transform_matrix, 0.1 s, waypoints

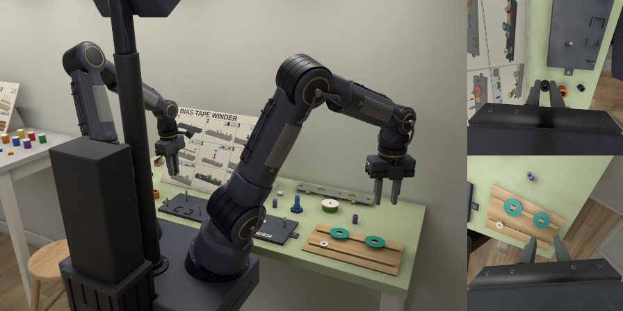R 356 -492 153, 0 0 -100, 50 -87 0, 33. L 371 222 92, 0 -6 -100, -100 0 0, 17. Base. Camera -662 -608 663, 81 46 -37, 48 -87 -2
right matrix: 0.865 0.501 0.003 0.356 0.501 -0.865 0.001 -0.492 0.003 0.000 -1.000 0.153; gripper: 0.033
left matrix: 0.003 -1.000 0.003 0.371 -0.998 -0.003 -0.063 0.222 0.063 -0.003 -0.998 0.092; gripper: 0.017
base: 0.000 0.000 0.000

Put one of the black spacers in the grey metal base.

right matrix: 0.866 0.501 0.003 0.356 0.501 -0.866 0.001 -0.491 0.003 0.001 -1.000 0.153
left matrix: 0.010 -1.000 0.002 0.352 -0.997 -0.010 -0.070 0.148 0.070 -0.002 -0.998 0.101; gripper: 0.012
base: 0.000 -0.001 -0.001
